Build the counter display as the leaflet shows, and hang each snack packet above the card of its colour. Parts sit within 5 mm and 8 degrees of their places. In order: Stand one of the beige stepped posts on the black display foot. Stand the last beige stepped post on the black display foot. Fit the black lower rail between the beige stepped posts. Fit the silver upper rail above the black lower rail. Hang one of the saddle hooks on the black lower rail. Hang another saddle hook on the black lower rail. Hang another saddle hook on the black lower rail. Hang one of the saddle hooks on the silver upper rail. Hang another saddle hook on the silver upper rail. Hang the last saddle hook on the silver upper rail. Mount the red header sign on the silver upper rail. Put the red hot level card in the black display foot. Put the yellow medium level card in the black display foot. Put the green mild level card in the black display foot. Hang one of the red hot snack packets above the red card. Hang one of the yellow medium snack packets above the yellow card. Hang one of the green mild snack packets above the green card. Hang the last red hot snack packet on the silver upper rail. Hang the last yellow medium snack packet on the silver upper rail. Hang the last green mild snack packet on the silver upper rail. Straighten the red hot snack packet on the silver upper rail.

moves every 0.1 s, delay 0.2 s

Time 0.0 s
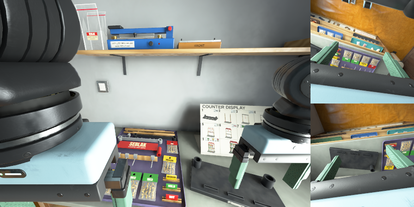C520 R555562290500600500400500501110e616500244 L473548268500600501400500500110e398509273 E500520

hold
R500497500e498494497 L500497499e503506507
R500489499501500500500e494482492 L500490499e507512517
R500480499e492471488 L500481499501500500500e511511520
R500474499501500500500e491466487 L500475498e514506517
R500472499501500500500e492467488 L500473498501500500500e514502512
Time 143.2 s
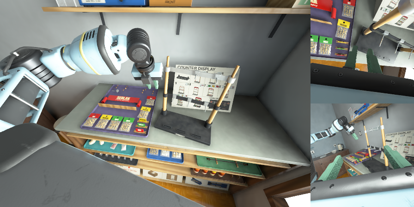C542 R610572274430481569570500571101e611602172 L494573359519590538597488480024e411537325 E521542

L487508501
L495503501499499500500
hold
hold
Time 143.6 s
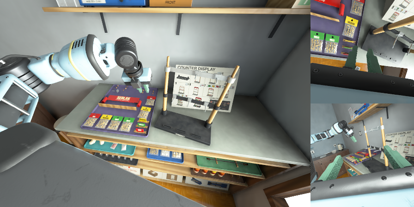C542 R610572274430481569570500571101e612602172 L485579360519592536598486483024e401541321 E521542

hold
B500501499
B500503497
B499507493
B498511489
B498515485
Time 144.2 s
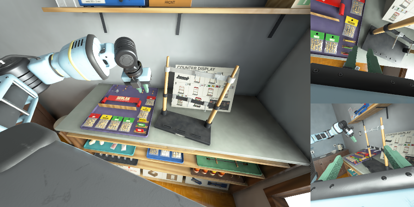C542 R610572274430481569570500571101e611602172 L485579360519592535598486484024e401541322 E521542

B497518482
B497521479
B497523476
B496526473
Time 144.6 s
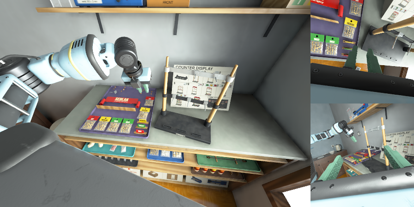C542 R610572274430481569570500571101e611602172 L485579360519592535598486484024e401541321 E521542

B496529470
B496532468
B496534466
B495535465
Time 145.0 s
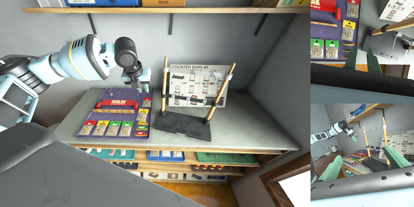C542 R610572274430481569570500571101e609602171 L485579360519592535598486484024e400541323 E521542

B495536463
B495537462
B495538461
B495538461
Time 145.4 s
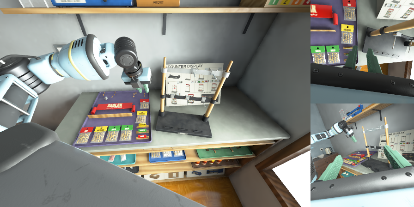C542 R610572274430481569570500571101e611602172 L485579360519592535598486484024e401541321 E521542

B495539461
B496538461
B496537462
B495536463
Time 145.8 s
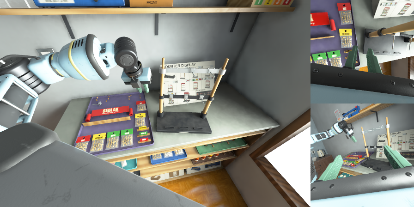C542 R610572274430481569570500571101e611602172 L485579360519592535598486484024e401541321 E521542

B495535465
B496533466
B496531468
B496529470
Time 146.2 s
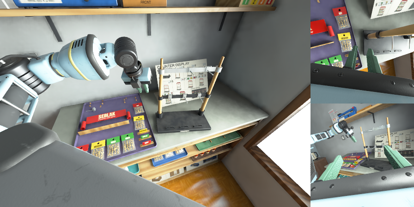C542 R610572274430481569570500571101e611602172 L485579360519592535598486484024e401541321 E521542

B496526474
B497523477
B497520479
B497517482
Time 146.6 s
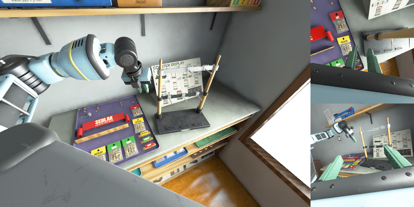C542 R610572274430481569570500571101e610602171 L485579360519592535598486484024e401541322 E521542

B498514486
B499510490
B499507493
hold
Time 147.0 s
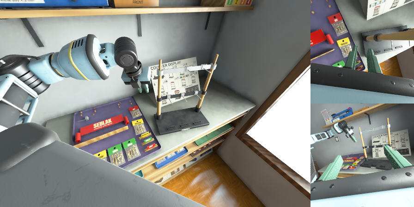C542 R610572274430481569570500571101e611602172 L485579360519592535598486484024e401541322 E521542

hold
hold
hold
hold
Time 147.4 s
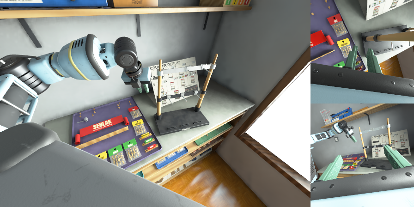C542 R610572274430481569570500571101e612602172 L485579360519592535598486484024e401541321 E521542

hold
hold
hold
L493503500499499500500
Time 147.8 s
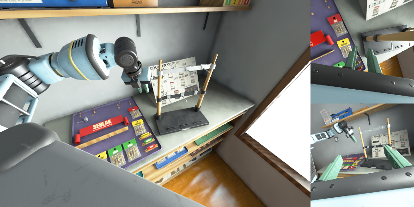C542 R610572274430481569570500571101e612602172 L485579360519592535598486484024e401541321 E521542

L484507501498498500500
L472511502497497499500
L461515502497497499500
L455517501496496499500
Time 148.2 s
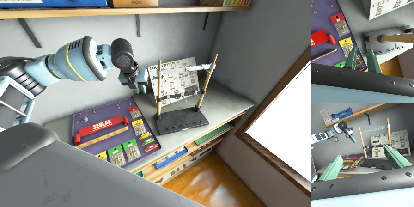C542 R610572274430481569570500571101e611602172 L481580360518592534598486486024e398542320 E521542

L452517501495496499500
L451516502495496499500
L452515502496496499500
L452515503496495499500
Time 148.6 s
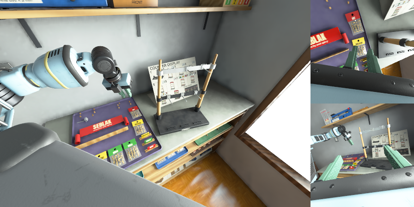C542 R610572274430481569570500571101e612602172 L460588361518594529598483493024e385546311 E521542

L451515503496495499500
L451514503496496499500
L452515502496496499500
L452516502496496499500
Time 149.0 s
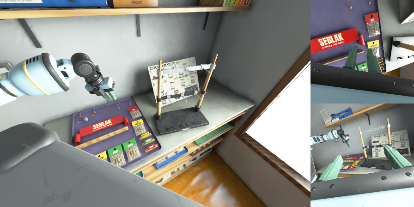C542 R610572274430481569570500571101e611602172 L439595362518595524598481501024e373548299 E521542

L452517502496496499500
L453517503496495499500
L453518503496495499500
L454521503496495499500
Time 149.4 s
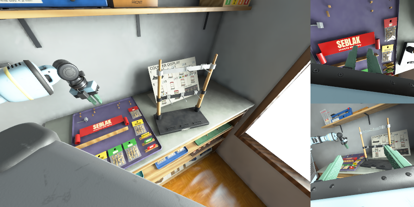C542 R610572274430481569570500571101e612602172 L420601363519596520598479507024e366549289 E521542

L456524502495495499500
L459527502495495499500
L461529503495495499500
L466532503495494499500
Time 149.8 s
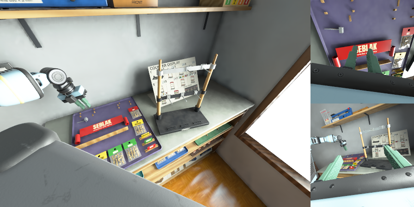C542 R610572274430481569570500571101e612602172 L400610365520597515596478516024e364549285 E521542

L472533502495495499500
L481527501496496499500
L490518501498497499500
L495509500
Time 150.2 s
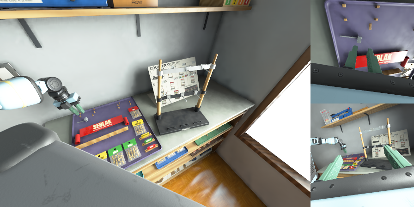C542 R610572274430481569570500571101e612602172 L385624366521597509594477525024e365551287 E521542

hold
hold
hold
L502503501
L503508501500499500500
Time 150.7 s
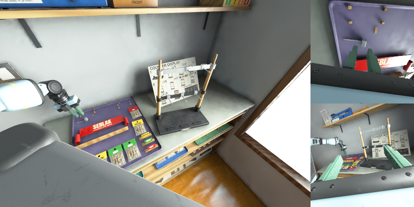C542 R610572274430481569570500571101e612602172 L382629366522597508593477528024e366553289 E521542

L504513501499498501500
L505516502500498501500
L505517502
L504516501500499500500
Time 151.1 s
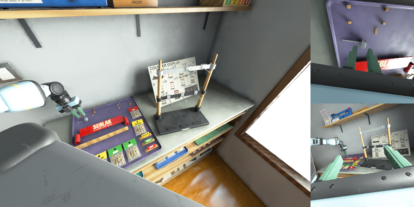C542 R610572274430481569570500571101e612602172 L383632367521597508593478530024e367554290 E521542

L504513501
L502511500
L501508500
L501505501
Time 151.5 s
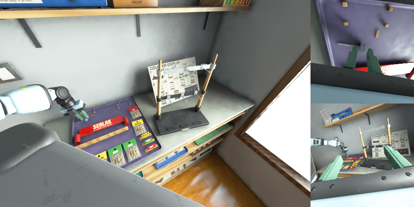C542 R610572274430481569570500571101e612602172 L385639367521598508592478531024e368556292 E521542

hold
hold
L500500500500500500476
hold
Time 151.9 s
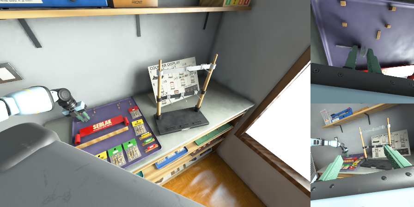C542 R610572274430481569570500571101e611602172 L386641368521598508592478531024e369557293 E521542

hold
hold
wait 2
L500496500
L500491500
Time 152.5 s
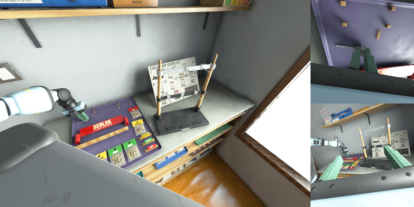C542 R610572274430481569570500571101e611602172 L386641368521598508592478531012e369557293 E521542

L501483500
L502477498500499500500
L507473493500497500500
L514473486499494500500
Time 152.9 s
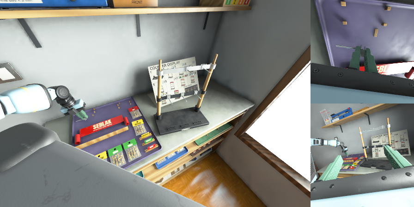C542 R610572274430481569570500571101e612602172 L386636367521598508592478531012e368556292 E521542

L522474478498491500500
L530474473498488501500
L535474472498487501500
L538473475498487500500
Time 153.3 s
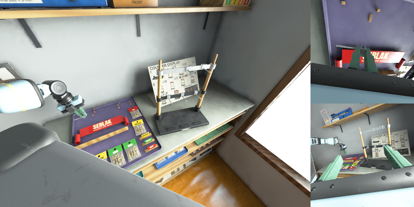C542 R610572274430481569570500571101e612602172 L393624360519598509588479542012e364551285 E521542

L540473478498487500500
L542473481498487500500
L543472484498488500500
L544472486498489500500
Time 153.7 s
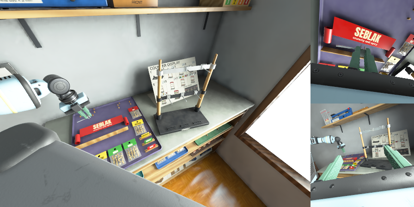C542 R610572274430481569570500571101e612602172 L408614350517598510580481557012e361548279 E521542

L545472488497489500500
L546472490497488500500
L546472492498488500500e519501532
L546472494499489500500e524498535
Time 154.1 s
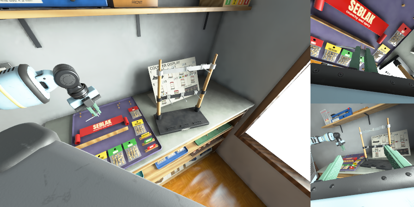C542 R610572274430481569570500571101e612602172 L427601343514598510569483571012e364548285 E521542

L547471496498489501500e528497538
L547472497498489500500e534495539
L547473500498489500500
L547473501498488500500
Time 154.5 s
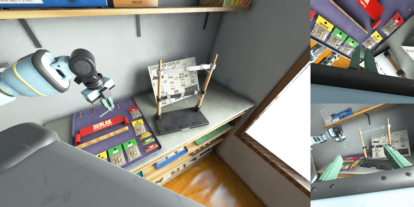C542 R610572275430481569570500571101e612602172 L450587340512599509554486583012e374548300 E521542

L547473503498488501500
L546474505498489501500
L547474507498488500500
L546474510499488500500e548481521
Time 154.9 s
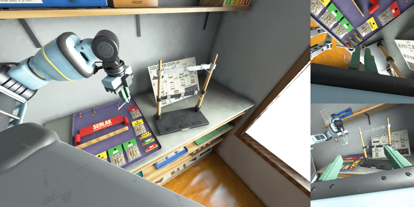C542 R610572274430481569570500571101e612602172 L470575341509599507538490592012e392545316 E521542

L546475513499488500500e547474515
L545475515498487501500e547471510
L543476519498486501500e549473506
L542479522498485501500e549474502
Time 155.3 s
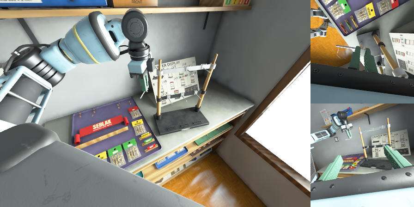C542 R610572274430481569570500571101e612602172 L490564345507600506521493598012e413536326 E521542

L539481528499485500500e550477499
L535484532499484501500e551484496
L527488533499485501500e548490494
L521493532499487500500e545494493
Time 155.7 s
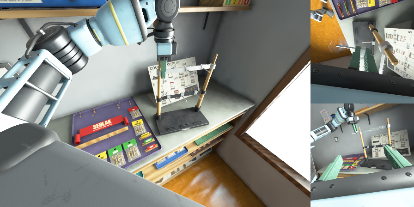C542 R610572274430481569570500571101e611602172 L508554356504600503498497600012e436525327 E521542

L514496529499489500500
L509498524500491501500
L505500516500494501500
L501501508
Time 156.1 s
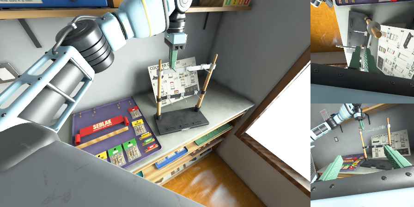C542 R610572274430481569570500571101e612602172 L517550369503600501479499598012e457521324 E521542

L499501503
hold
hold
hold
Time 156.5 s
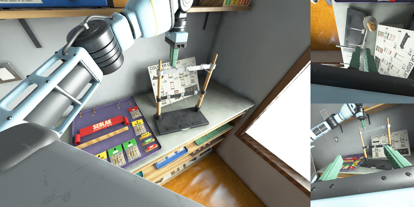C542 R610572274430481569570500571101e612602172 L518550372503600502475499597012e464521322 E521542

L499502500
L497504500499500500500
L497505500
L499504500
L501504500
